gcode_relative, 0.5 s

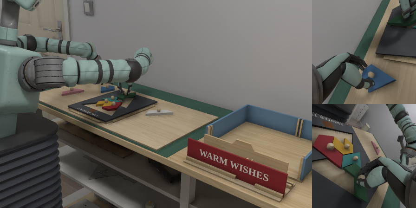R 598 -88 857, 5 -2 -100, -38 93 -3, 9, tips 13 28 105, 21 47 105, 6 51 105. L 657 112 853, 0 0 -100, -87 50 0, 39, tips 12 -13 105, 20 -65 105, 5 -65 105. Base. Camera -553 -1265 1409, 71 61 -35, 65 -76 2

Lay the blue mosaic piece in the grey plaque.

T1 G91 G1 X-0.7 Y-1.2 Z0.3 A0.5 B0.2 C0.5 S0.0
T1 M100 (thumb) 1.3 0.1 -0.1
T2 G91 G1 X-0.3 Y-1.4 Z-0.6 A0.0 B0.0 C0.0 S31.1
T2 M100 (thumb) -0.1 -7.1 0.9
T2 M100 (index) 0.0 5.1 0.0
T2 M100 (middle) 0.0 5.0 0.0
